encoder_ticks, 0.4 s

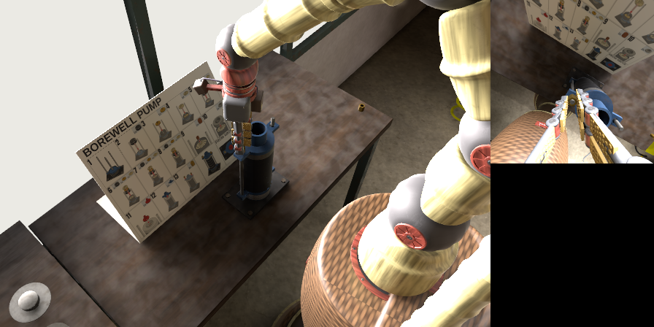R joints 8 -8 35 111 0 42 148, 445 -55 266, 0 0 -100, 40 -92 0, 16. Torso joints 252. Base. Camera 82 470 1060, 33 -49 -81, -84 -55 -1
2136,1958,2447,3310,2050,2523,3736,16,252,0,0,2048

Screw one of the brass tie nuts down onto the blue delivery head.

2135,1961,2448,3309,2049,2522,3740,31,252,0,0,2048
